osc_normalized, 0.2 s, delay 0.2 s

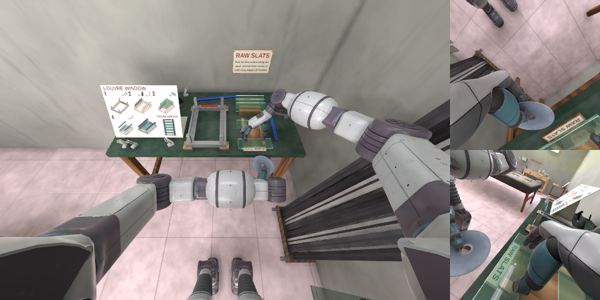R 685 -171 49, -20 0 -98, -12 99 2, 88, tips 22 4 153, 34 111 154, 10 112 153. L 499 -204 2, 93 -18 -30, 31 -1 95, 0, tips 14 -45 153, 33 -61 153, 7 -64 152. Base. Head 0 54. Camera 113 2 726, 58 0 -81, 0 -100 0

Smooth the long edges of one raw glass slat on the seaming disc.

[0.000, 0.000, 0.000, 0.000, 0.000, 0.000, -0.44, 0.000, 0.000, 0.000, 0.000, 0.000, 0.000, 0.000, 0.000, 0.000, 0.042, -0.033, -0.014, -0.060, -0.192, 0.058, 1.00, 0.000, 0.000, 0.000, 0.000, 0.000, 0.000, -0.002, 0.007, -0.007, 0.000, 0.000, 0.000, 0.000, 0.000]
